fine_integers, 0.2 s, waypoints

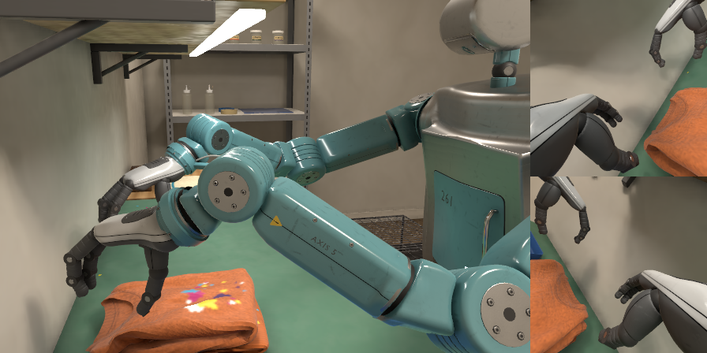R 738 -65 149, 29 16 -94, 86 39 33, 60, tips 15 10 124, 21 84 126, 4 84 125. L 734 163 151, 28 -14 -95, -89 34 -31, 60, tips 15 -9 124, 21 -84 125, 4 -84 125. Base. Camera 643 661 414, -18 -95 -24, -98 18 0
73791,-6451,14860,15867,24822,4412,5952,1464,960,12430,2150,8417,12552,431,8407,12496,73379,16338,15112,-16663,24423,-4103,5974,1492,-944,12419,2114,-8415,12545,427,-8421,12528,0,0,0

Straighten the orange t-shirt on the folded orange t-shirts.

74404,-6157,13900,14694,25118,5354,5995,1470,917,12429,2143,8397,12471,436,8483,12494,73655,16216,14153,-15464,24716,-5061,6024,1497,-908,12418,2110,-8444,12545,431,-8449,12530,7,-2,2
